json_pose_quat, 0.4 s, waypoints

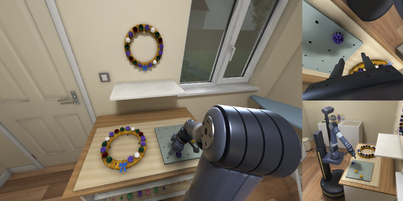R 392 -58 120, 20 29 -94, -81 58 1, 54. Base. Head -10 30. Camera 29 138 691, 85 -15 -50, -17 -98 0
{"arm": {"position": [0.392, -0.058, 0.120], "rotation": [0.158, -0.448, 0.876, 0.086], "gripper": 0.054}, "base": [0.000, 0.000, 0.000], "head": [-0.175, 0.524]}

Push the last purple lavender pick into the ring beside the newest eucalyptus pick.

{"arm": {"position": [0.388, -0.113, 0.094], "rotation": [0.152, -0.493, 0.852, 0.089]}}
